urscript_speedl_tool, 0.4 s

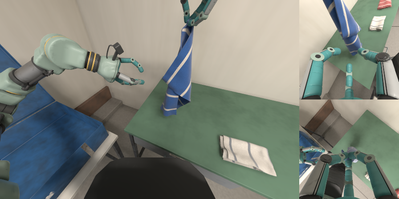R 132 26 413, -20 87 46, 94 31 -17, 0, tips 0 -9 144, 7 1 143, -7 3 143. L -46 209 362, 81 51 29, 37 -5 -93, 50, tips 0 33 147, 28 -16 147, -28 -16 147. Base. Head 0 42. Camera 1375, 0 67 74, 100 0 0

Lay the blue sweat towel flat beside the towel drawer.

speedl(in_tool([0.000, 0.000, 0.000, 0.00, 0.00, 0.00]), a=5) # right
rq_move(196) # right
set_thumb([0.000, 0.000, 0.000]) # right
set_index([0.000, 0.000, 0.000]) # right
set_middle([0.000, 0.000, 0.000]) # right
speedl(in_tool([0.035, -0.054, 0.070, -0.27, 0.04, 0.15]), a=5) # left
rq_move(166) # left
set_thumb([0.000, 0.000, 0.000]) # left
set_index([0.000, 0.000, 0.000]) # left
set_middle([0.000, 0.000, 0.000]) # left
set_base([0.000, 0.000, 0.000])
set_head([0.00, 0.00])
